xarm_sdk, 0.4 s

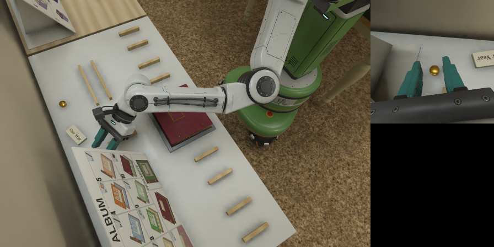R 1028 123 61, 74 24 -63, 32 -95 1, 37. Base. Camera 966 440 773, -26 -34 -90, -87 50 6
arm.set_servo_cartesian([1027.8, 123.3, 60.5, 179.2, -50.7, 19.1])
arm.set_gripper_position(339)
base.move(0.0, 0.0, 0.0)

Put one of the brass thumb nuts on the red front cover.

arm.set_servo_cartesian([1033.7, 124.8, 48.0, 179.3, -50.6, 19.1])
base.move(0.2, 0.0, 0.0)
